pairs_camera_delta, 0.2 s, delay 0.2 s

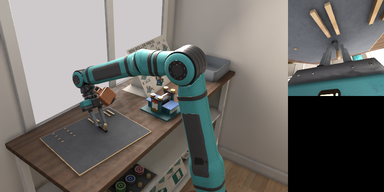R -207 125 1240, 35 94 0, 78 -29 56, 31. Camera 740, 2 -88 -47

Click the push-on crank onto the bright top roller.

position x=+0 y=+10 z=+6 rotation rx=-0.9 ry=+0.2 rz=-0.5
